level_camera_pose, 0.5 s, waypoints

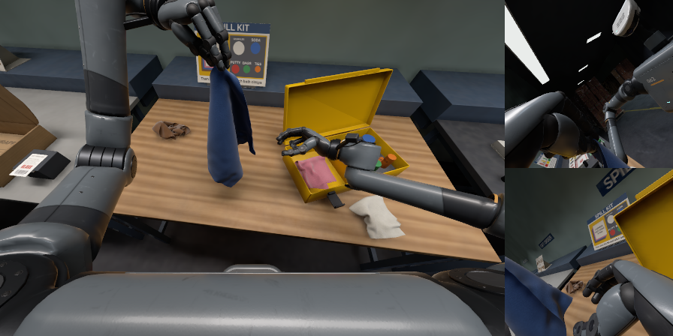R 101 403 368, -94 30 -16, -17 1 99, 38, tips 17 20 124, 26 74 125, 6 74 124, -13 40 67. L -65 153 360, 58 75 -32, -65 66 38, 0, tips 15 -41 125, 24 -51 125, 6 -48 125, -14 -43 56. Base. Head 0 55. Camera 660, 0 82 57, 100 0 0
R525601342406530484483501599038t500500500i500500500m500500500r500500500 L484538340558575468435566538000t500500500i500500500m500500500r500500500 B500500500 E500500

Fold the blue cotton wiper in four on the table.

R527600341408531478477501597038t500499500 L488538334546575453448566555000t504478492i499509496m500509495r500501501
